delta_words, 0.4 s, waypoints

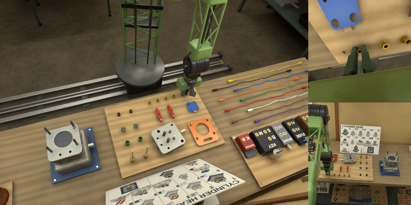R 236 853 590, 0 100 0, -94 0 -34, 12. Base. Camera 864, 8 85 53, 100 -9 0

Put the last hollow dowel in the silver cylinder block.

R left 1 up 4 close 12 B500500500
